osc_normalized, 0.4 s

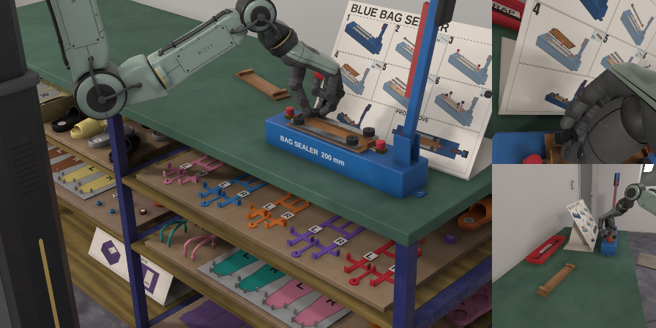R 511 -220 90, 0 0 -100, 84 -54 0, 13, tips 15 38 148, 31 69 150, 9 71 150, -14 50 69. Base. Camera -674 -1318 795, 59 66 -46, 73 -68 -5

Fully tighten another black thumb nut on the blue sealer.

[-0.002, -0.003, 0.000, -0.006, -0.004, -0.382, 1.00, 0.004, -0.001, -0.007, 0.000, 0.000, 0.000, 0.000, -0.010, -0.005, 0.000, 0.011, -0.004, 0.000, 0.000, 0.000]
